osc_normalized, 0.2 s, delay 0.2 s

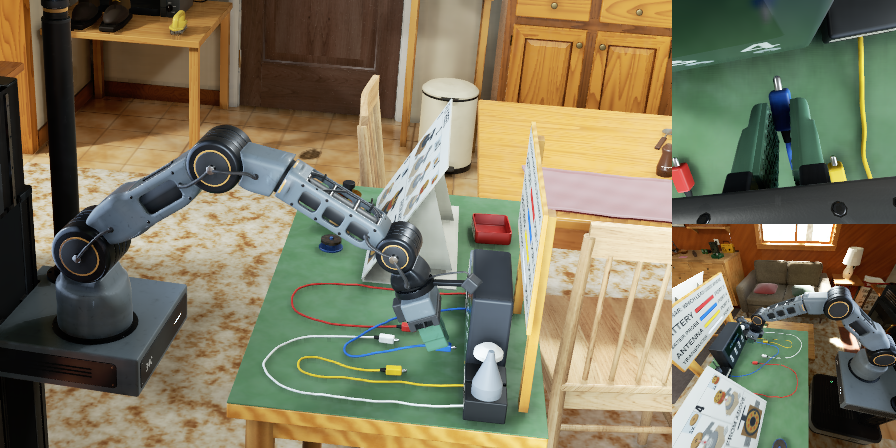R 699 -20 58, 42 3 -91, 6 -100 0, 13. Base. Camera 775 -1732 1056, -14 90 -42, 98 18 5

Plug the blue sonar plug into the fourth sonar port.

[0.032, 0.009, 0.005, 0.000, 0.000, 0.000, 1.00, 0.000, 0.000, 0.000]
